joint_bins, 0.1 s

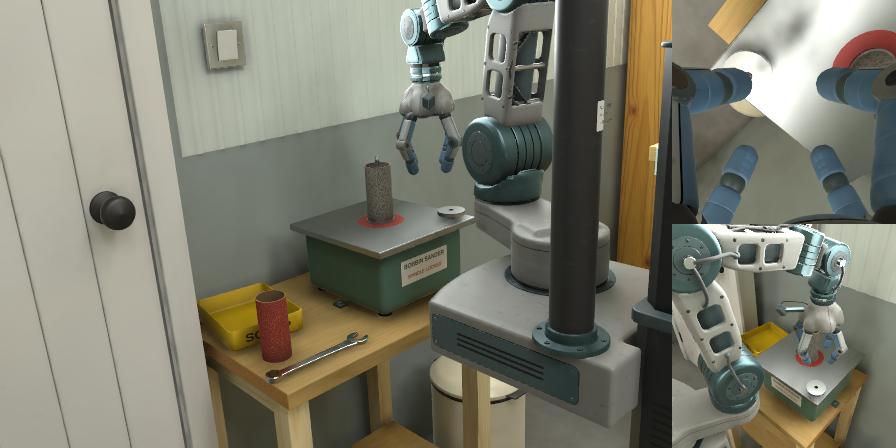R joints 27 -12 -16 126 1 70 -15, 443 -138 269, 0 0 -100, 100 0 0, 68, tips 0 -43 157, 44 0 158, 0 44 158, -43 0 157. Torso joints 542. Camera -452 820 566, 75 -59 -30, -64 -77 -8

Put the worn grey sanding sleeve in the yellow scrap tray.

122 128 132 114 128 139 134 108 128 128 128 128 128 128 128 128 128 128 128 128 128
